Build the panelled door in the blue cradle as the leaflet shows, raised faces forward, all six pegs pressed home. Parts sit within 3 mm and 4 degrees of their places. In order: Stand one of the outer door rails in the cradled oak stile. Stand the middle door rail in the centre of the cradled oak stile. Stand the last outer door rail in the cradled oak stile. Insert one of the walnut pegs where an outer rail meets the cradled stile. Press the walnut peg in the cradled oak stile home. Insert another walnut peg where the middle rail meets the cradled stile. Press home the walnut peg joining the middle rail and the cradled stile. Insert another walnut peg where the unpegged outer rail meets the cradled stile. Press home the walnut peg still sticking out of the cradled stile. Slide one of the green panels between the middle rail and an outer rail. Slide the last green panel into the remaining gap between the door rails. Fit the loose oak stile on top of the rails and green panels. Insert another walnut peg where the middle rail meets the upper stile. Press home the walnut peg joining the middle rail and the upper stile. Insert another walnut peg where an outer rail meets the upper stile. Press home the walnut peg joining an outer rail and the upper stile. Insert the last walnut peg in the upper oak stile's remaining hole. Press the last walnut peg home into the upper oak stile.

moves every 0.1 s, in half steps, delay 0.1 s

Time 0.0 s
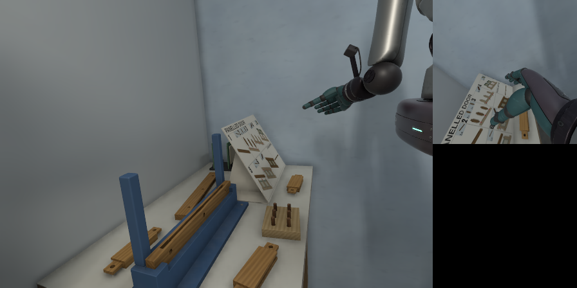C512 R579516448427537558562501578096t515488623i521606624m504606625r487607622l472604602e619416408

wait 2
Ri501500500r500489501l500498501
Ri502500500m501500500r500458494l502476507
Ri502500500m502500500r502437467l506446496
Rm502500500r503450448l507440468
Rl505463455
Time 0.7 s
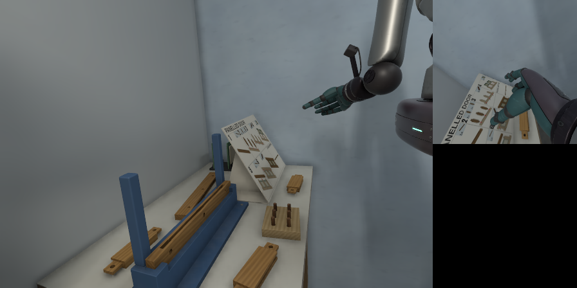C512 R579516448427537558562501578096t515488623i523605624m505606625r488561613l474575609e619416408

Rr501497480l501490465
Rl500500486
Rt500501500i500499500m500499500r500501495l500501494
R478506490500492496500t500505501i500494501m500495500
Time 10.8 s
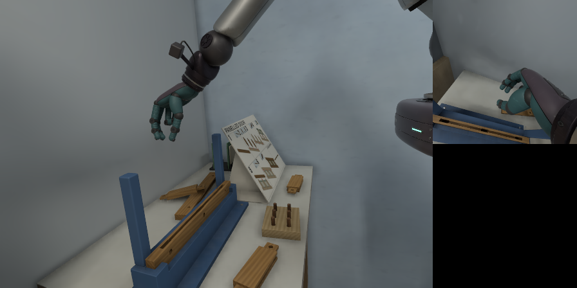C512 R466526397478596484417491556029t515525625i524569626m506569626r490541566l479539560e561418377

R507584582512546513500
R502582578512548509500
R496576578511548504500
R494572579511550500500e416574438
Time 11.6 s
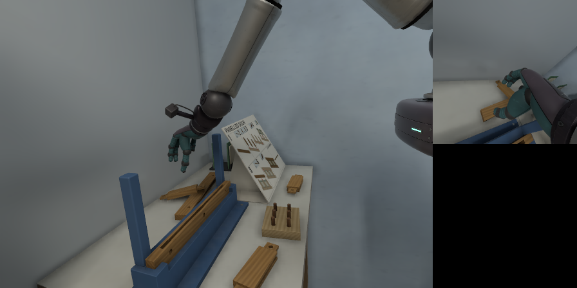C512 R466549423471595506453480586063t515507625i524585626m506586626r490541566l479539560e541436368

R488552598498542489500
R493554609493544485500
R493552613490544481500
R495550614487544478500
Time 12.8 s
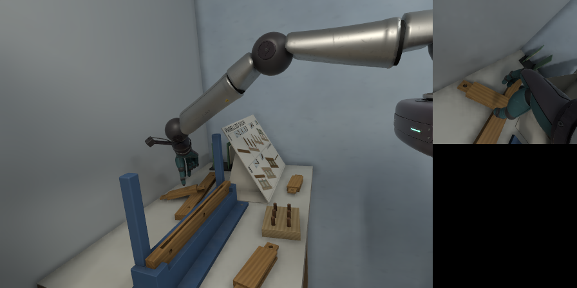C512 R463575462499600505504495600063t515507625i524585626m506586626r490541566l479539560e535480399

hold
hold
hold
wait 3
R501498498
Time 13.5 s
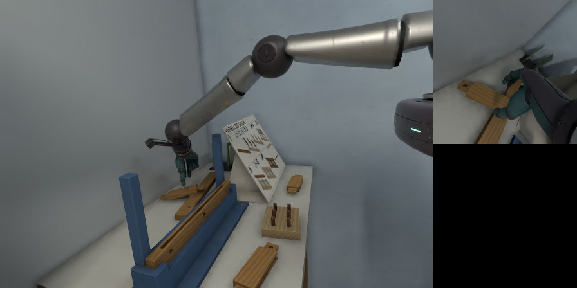C512 R463576462499600505504495600063t515507625i524585626m506586626r490541566l479539560e535481399

hold
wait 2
R504516500
R505534498502500501500
R505546498
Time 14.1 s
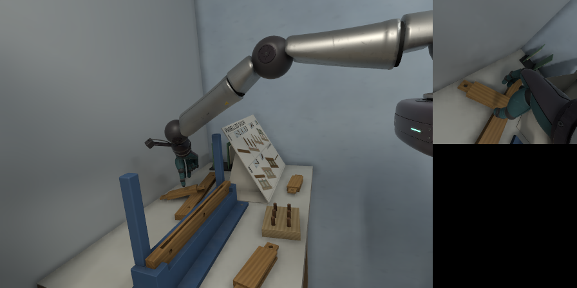C512 R463577462499600505504495600063t515507625i524585626m506586626r490541566l479539560e535482399

R503546497
R503540499
R503536499t500504500i500497500m500495500
R504526500
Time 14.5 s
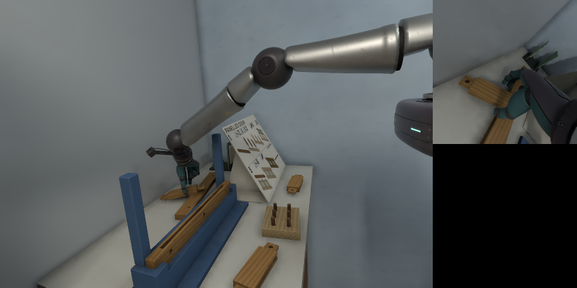C512 R463585462499600506504494600061t515508625i524585626m506585626r490541566l479539560e535490399

R503516499i500496500m500495500
Rt500503500i500496500m500495500
Rt500503500i500496500m500495500
Rt500504500i500495500m500494500
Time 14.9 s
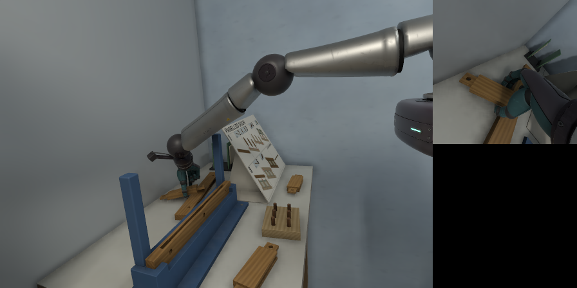C512 R463587462498600506504494600052t515512625i524580626m506579626r490541566l479539560e535492398

Ri500494500m500494500
Rt500504500i500494500m500494500
Rt500504500i500493500m500494500
Rt500500499i500493500m500499500
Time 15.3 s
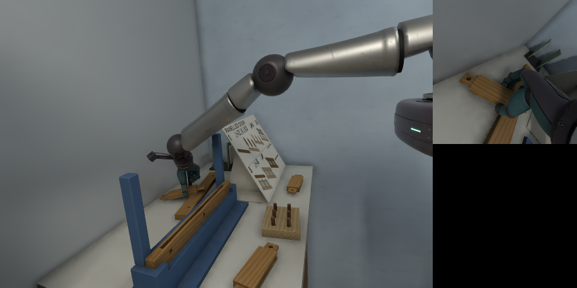C512 R463587462498600506504494600042t515515625i524573626m506572626r490541566l479539560e535492398

Rt501515497i499492498m500493497r500500499l500500499
Rt502532492i498486496m500486495r500500497l500500497
Rt504544485i497480493m499481492l501500497
Rr500500497
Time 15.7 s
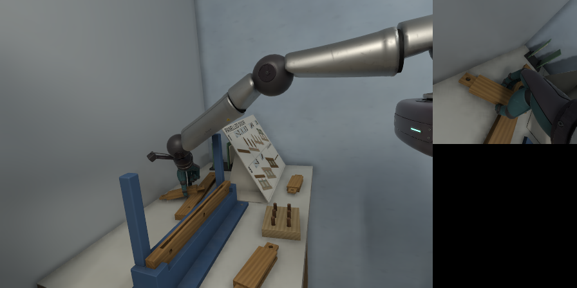C512 R463587462499600506504494600038t515517624i523570626m506570625r490541563l479539557e535492398

Rt504543485i498478493m499480492r500500497l501501498
Rl501501498
Rr500500497l500500498
Rl500500498
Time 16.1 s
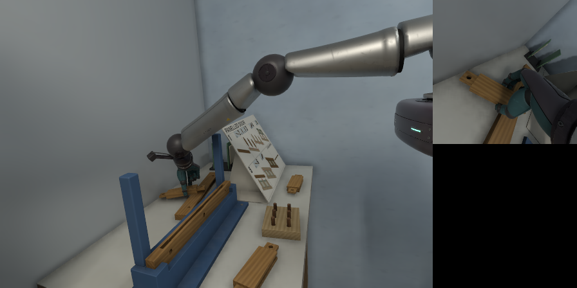C512 R463587462499600506504494600037t516517624i524570625m506570624r490541561l479540555e535492398

Rr500501497l500500498
R502496501
R503476499r500501498l500501498
R503452499503496499500e495450496
R504434491506484496500
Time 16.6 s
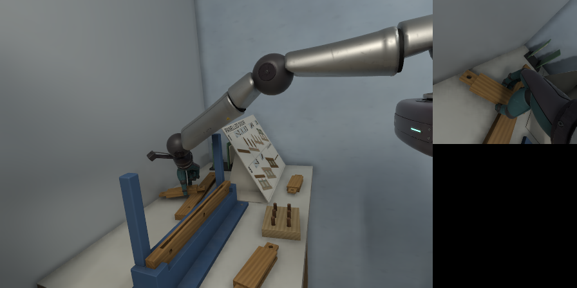C512 R463585462499600506504494600037t516517624i524570625m506570624r490542557l478541552e535489399

R505428482512472492500t503543484m499481493r500501499l500501499
R506434472516462487500
R508440469518458486500
R509446465518456486500
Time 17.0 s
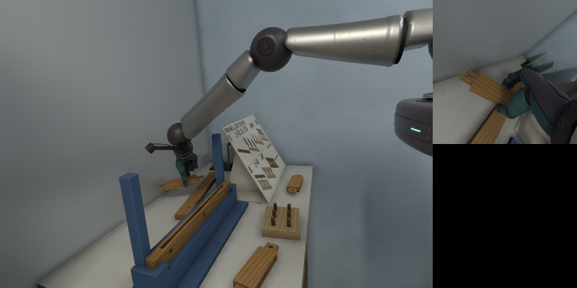C512 R463576459502599512489488599037t515518624i524570625m505570625r490542556l478542551e534478396

R510450463516456485500e494426453
R510452463516454485500e496430447
R510452461518454486500e496436447
R510452461518454486500e500438444
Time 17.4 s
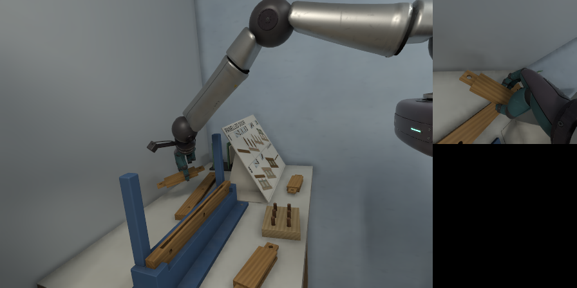C512 R465567453506597524461480590037t515518624i524570625m505570625r490542556l478542551e533462387

R513454460518454487500
R513454460518456486500
R513456460518456486500
R513456460518456486500
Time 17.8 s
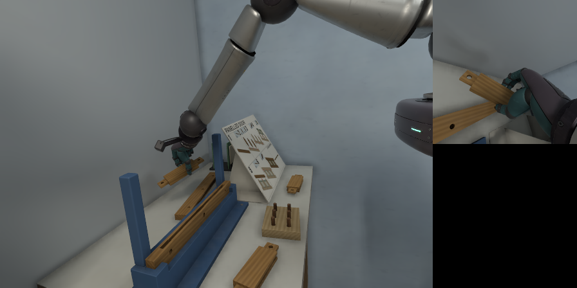C512 R466560447506593535439475575037t515518624i524570625m505570625r490542556l478542551e534453377

R512456462518454487500
R515458461519454488500
R517460461519454488500
R519464462519456488500
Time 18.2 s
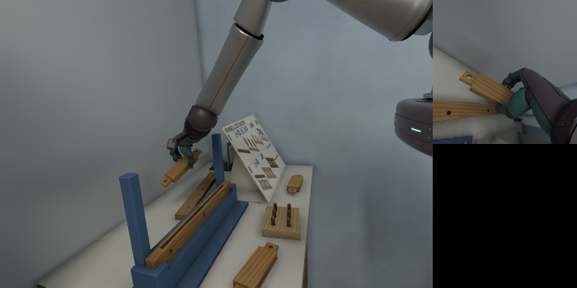C512 R468553442502589546421473555037t515518624i524570625m505570625r490542556l478542551e535446369

R519466462521454489500
R521468463523454491500
R521468461522454493500
R525470462523454496500
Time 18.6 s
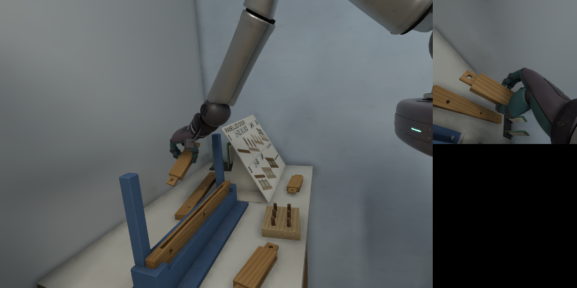C512 R470548436495583556409473531037t515518624i524570625m505570625r490542556l478542551e540438371

R526472461523454496500
R529476462524454498500
R529478462524454498500
R533480463523454500500
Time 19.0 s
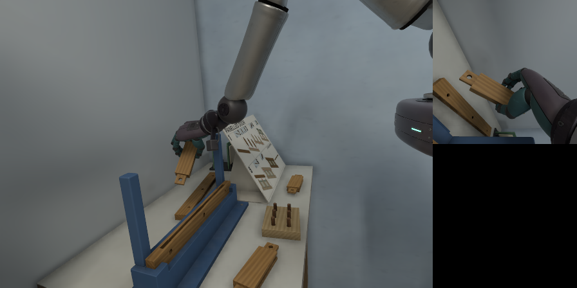C512 R474544431481575564404472504037t515518624i524570625m505570625r490542556l478542551e545433375

R535482464525454501500
R538484463525456503500
R539486464526456504500
R541486466526456505500
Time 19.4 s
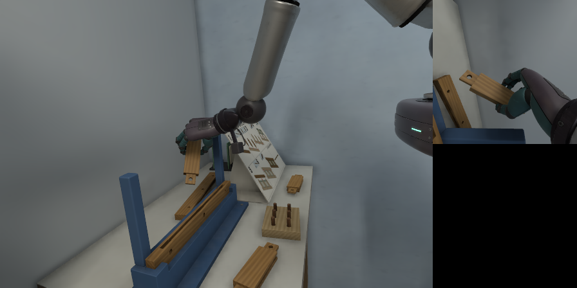C512 R478541425465566567406473477037t515518624i524570625m505570625r490542556l478542551e548430378

R544488470528456506500
R545490472528458506500
R546492475528458506500
R546494479528458506500
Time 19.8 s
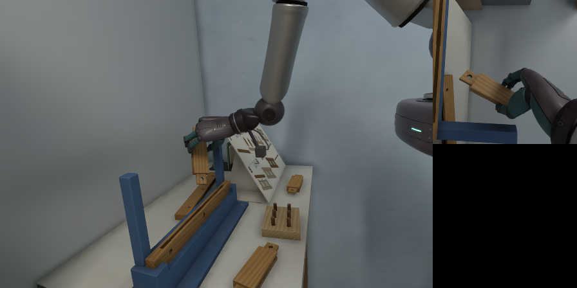C512 R484539420447554566415476452037t515518624i524570625m505570625r490542556l478542551e549431381

R548494482529458509500
R548496486529460509500
R551498489528460511500
R549498495530460511500
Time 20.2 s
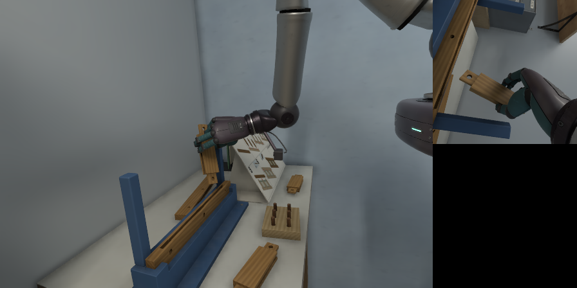C512 R490538417433543561427481434037t515518624i524570625m505570625r490542556l478542551e548432383

R549500501530460511500
R546502509530460511500
R541504516530460511500
R538504523531462514500
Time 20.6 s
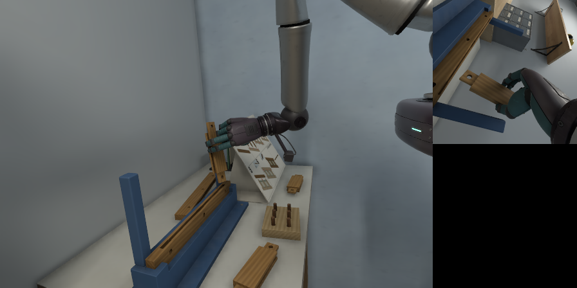C512 R497537417417528549447491416037t515518624i524570625m505570625r490542556l478542551e546439390

R531508527529462513500
R515520527524470511500
R497530525517478506500
R490526515
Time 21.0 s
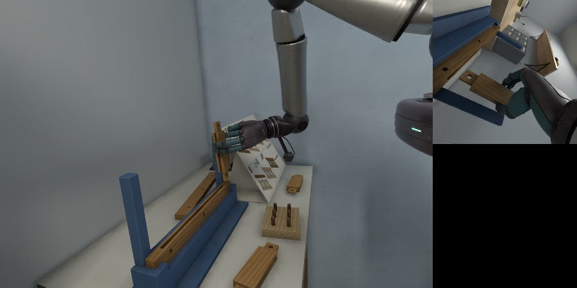C512 R499539421408516536463500407037t515518624i524570625m505570625r490542556l478542551e544447396

hold
R499504502502498501500
hold
R502500501t504543484m500481494r499501500
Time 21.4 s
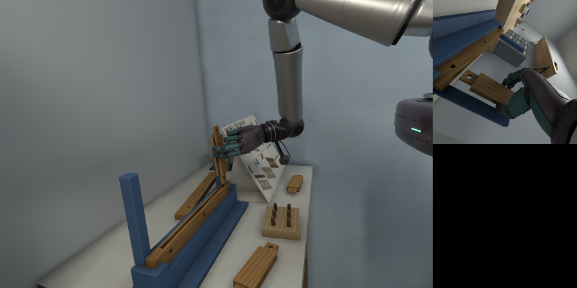C512 R498541422407515534465502406037t515518624i524570625m505570625r490542556l478542551e543450397

hold
hold
hold
hold
R503502499500500506500
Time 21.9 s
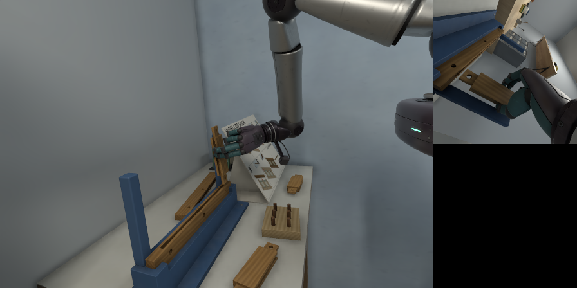C512 R498542422407515534466502406037t515518624i524570625m506570625r489543556l478542551e543450397

R503506499500500511500
R503510499501500515500
R501510498500500517500
R501508498501500513500
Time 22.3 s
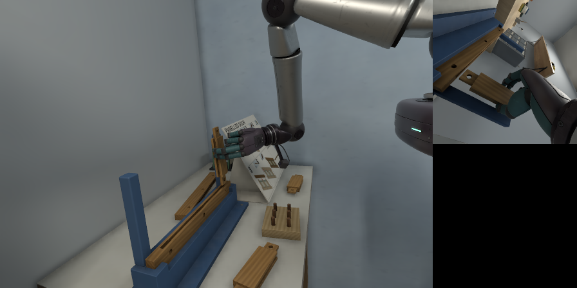C512 R498543422407509534466500406037t515518624i524570625m506570625r489543556l478542551e543454399

R503504499
hold
hold
hold
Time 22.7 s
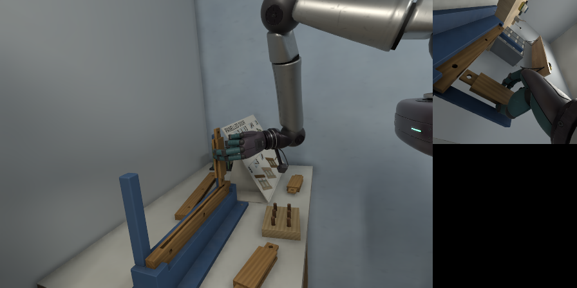C512 R498543422406506534466499406037t515518624i524570625m506570625r489543556l478542551e542456401

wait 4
Re506496507
R501500498e510496512
R501502498e514496518
R503506499e514500520
R502510501e510506519
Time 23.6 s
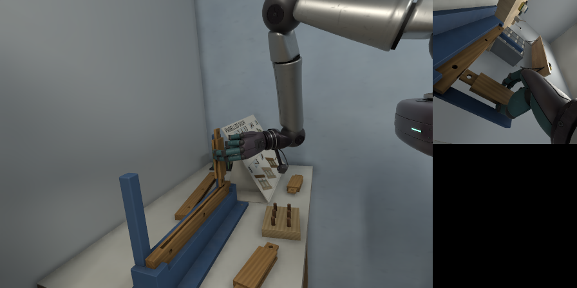C512 R498544422406506534466499406037t515518624i524570625m506570625r489543556l478542551e544455402

R503512499500498500500
R502510501
hold
hold
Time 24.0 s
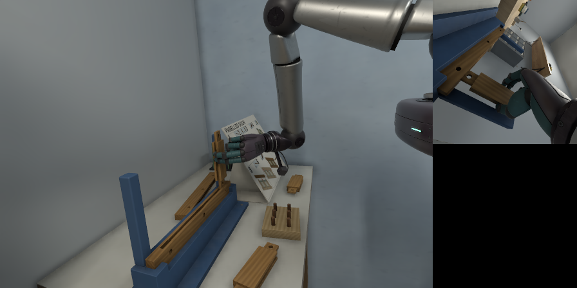C512 R498546422406506534466499406037t515518624i524570625m506570625r489543556l478542551e545456405

Rt505543484
hold
hold
R503508499
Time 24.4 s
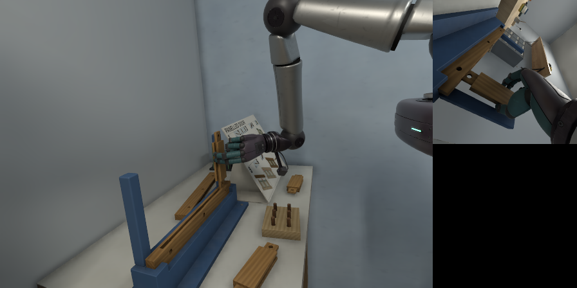C512 R498546422406506534466499406037t516518624i524570625m506570625r489543556l478542551e545456405

R503518499
R501526498
R501530498
R501526498
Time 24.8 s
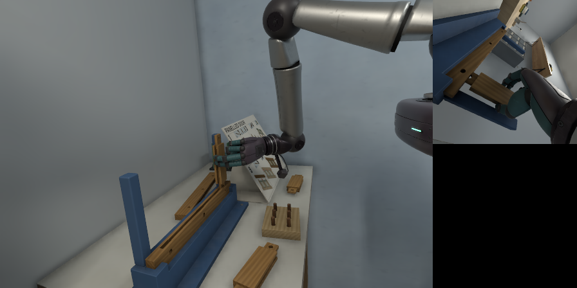C512 R498549422406506534466499406037t516518624i524570625m506570625r489543556l478542551e544460405

R503522499
R503514499
Rt503533490i498483495m499485495
Rt501512498i499494499m500495499
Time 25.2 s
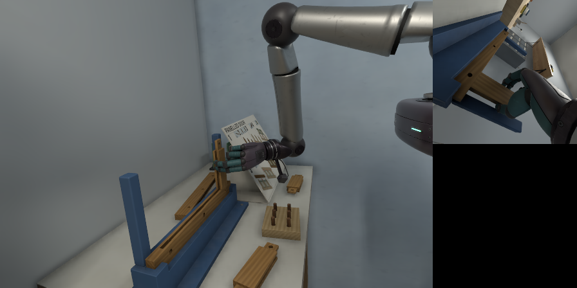C512 R498552422406506534466499406038t515517624i524570625m506570625r489543556l478542551e544462406

Rt500499500i500501500m500501500
Rt500497500i500503500m500503500
Rt501496500i500505500m500505500
Rt501492500i500512500m500512500r500498503l501498504
Ri500510500r500499503l500499503
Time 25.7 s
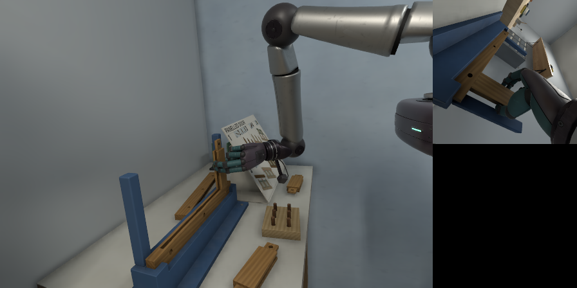C512 R498552422406506534466499406043t515515624i524574626m506574626r489543556l478542551e544462406

Ri500505500m500505500r500498506l501498506
Rt500493500r500499504l500499503
Rl500500503
Rt500493500r500500502l500500502
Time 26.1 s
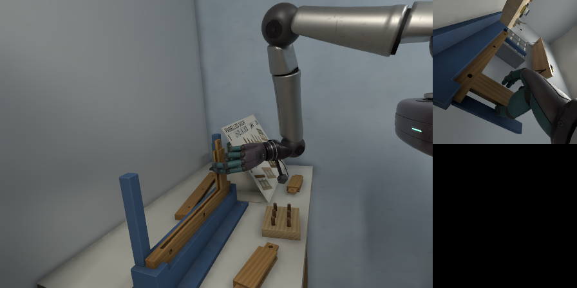C512 R498552421406506533466499406054t515513624i524582626m506582626r490541562l478539557e544462406

Rl501499502
Rt500493500r500500502l501499502
Rt500492500r500500502
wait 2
R526498495500502500500t500489500i500502500m500502500e509496510
R550496491496506499500t500487500e527490530
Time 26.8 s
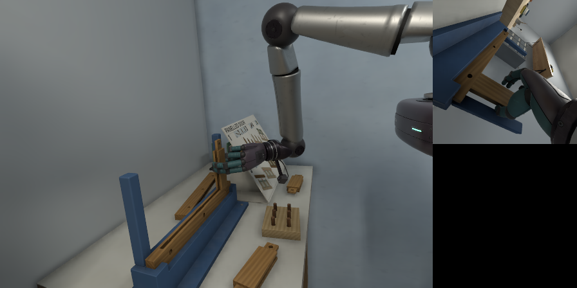C512 R498552421406506533466499406054t515513624i524582626m506582626r490541565l479539559e544462406

R570496490489516496500t500494500e535484537
R575496499481526493500t500503500i500502499m500502499e539482538
R573500506478534491500t500506500
R570502514474538490500t500503500i500501500m500501500
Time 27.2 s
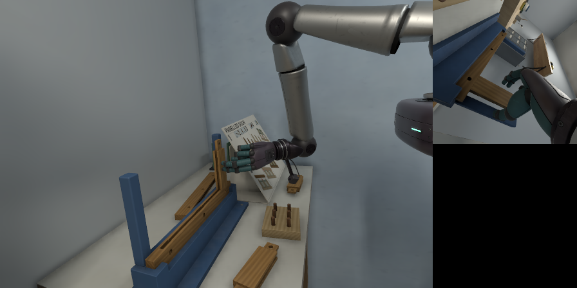C512 R507552421409509539460495408066t515503624i524584626m506584626r490541565l479539559e548460411

R568504519474540490500t500502500
R567504526472540489500
R565506531472540489500
R564508535472540489500
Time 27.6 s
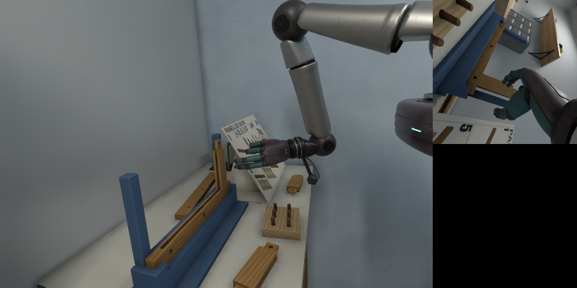C512 R519553425421522557439485422063t515507624i524585625m506585626r490541565l479539559e554458416

R562510539472540489500
R562512541472540489500
R561512542472540489500
R560514544472540489500
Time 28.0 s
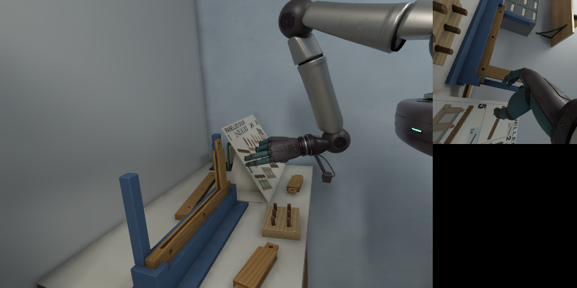C512 R529556431436536568423478440063t515507624i524585626m506585626r490541565l479539559e560455420

R560514546472540489500
R558516550470540489500
R557516554470540489500
R554516555470540489500
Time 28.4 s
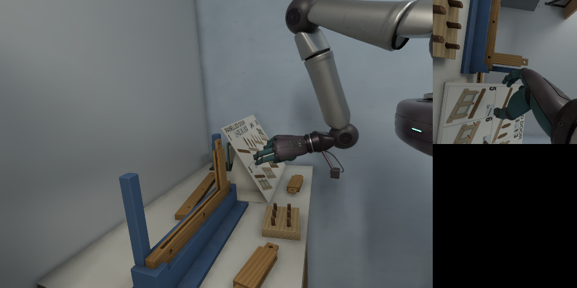C512 R538558438452549573412475459063t515507624i524585626m506585626r490541565l479539559e564453422

R553516557471540487500
R553518557470538489500
R555518559470538489500
R554518561470538489500
